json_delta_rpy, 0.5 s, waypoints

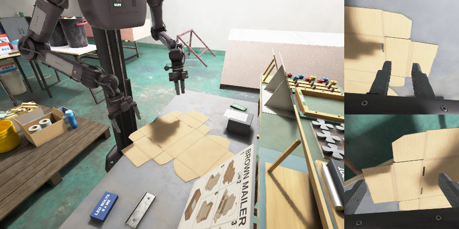R 329 -186 102, 30 11 -95, -3 99 10, 110. L 332 173 143, 29 -10 -95, 3 99 -10, 30. Base. Camera 951 -504 605, -59 58 -56, 70 71 0

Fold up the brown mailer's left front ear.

{"right": {"position": {"x": 0.1, "y": 0.4, "z": -2.6}, "rotation": {"roll": -0.1, "pitch": 0.6, "yaw": 0.0}}, "left": {"position": {"x": -1.8, "y": -0.9, "z": -43.6}, "rotation": {"roll": -0.2, "pitch": 0.3, "yaw": 0.0}}}
